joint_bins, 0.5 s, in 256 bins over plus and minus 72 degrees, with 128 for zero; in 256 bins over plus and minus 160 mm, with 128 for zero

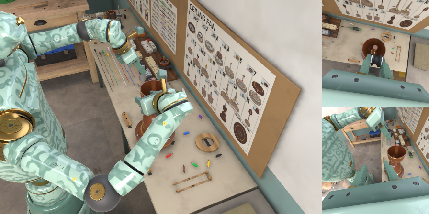R joints 80 54 -52 89 -78 105 -91, 456 -200 481, -15 86 -49, 99 17 0, 48. L joints 96 9 -67 93 115 -137 -55, 507 0 450, 49 -1 -87, -3 -100 0, 26. Torso joints 415. Base. Camera 251 -863 1103, 26 67 -70, 93 -37 -1

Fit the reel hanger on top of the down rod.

128 128 128 128 128 128 128 111 121 122 139 111 112 131 106 0 128 128 128 128
